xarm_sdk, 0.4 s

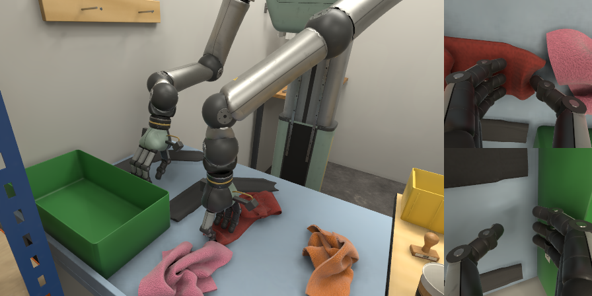R 533 -253 74, 28 0 -96, 96 0 28, 40, tips 0 -29 145, 23 28 146, 0 28 146, -23 28 146. L 549 -2 21, -4 1 -100, 100 -3 -4, 32, tips 0 26 145, 23 -24 147, 0 -24 147, -23 -24 147. Base. Camera 995 271 506, -76 -47 -44, -55 83 5
right.set_servo_cartesian([533.0, -252.6, 73.5, 163.7, 0.0, 89.7])
right.set_gripper_position(267)
right.move_thumb(0.0, -29.4, 144.9)
right.move_index(23.0, 27.9, 146.3)
right.move_middle(0.0, 28.0, 146.3)
right.move_ring(-23.0, 27.9, 146.4)
left.set_servo_cartesian([549.0, -2.0, 20.8, -177.7, -0.3, 88.2])
left.set_gripper_position(217)
left.move_thumb(0.0, 25.6, 145.2)
left.move_index(23.0, -23.9, 146.6)
left.move_middle(0.0, -24.3, 146.8)
left.move_ring(-23.0, -23.8, 146.7)
base.move(0.0, 0.0, 0.0)

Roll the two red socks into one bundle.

right.set_servo_cartesian([533.0, -252.5, 73.5, 163.7, 0.0, 89.7])
right.set_gripper_position(271)
right.move_thumb(0.0, -29.8, 145.0)
right.move_index(23.0, 28.3, 146.1)
right.move_middle(0.0, 28.3, 146.1)
right.move_ring(-23.0, 28.2, 146.2)
left.set_servo_cartesian([548.0, -2.5, 22.1, -177.7, -0.3, 88.2])
left.set_gripper_position(220)
left.move_thumb(0.0, 25.5, 145.2)
left.move_index(23.0, -23.8, 147.0)
left.move_middle(0.0, -25.0, 146.9)
left.move_ring(-23.0, -24.4, 146.7)
base.move(0.1, 0.0, 0.0)
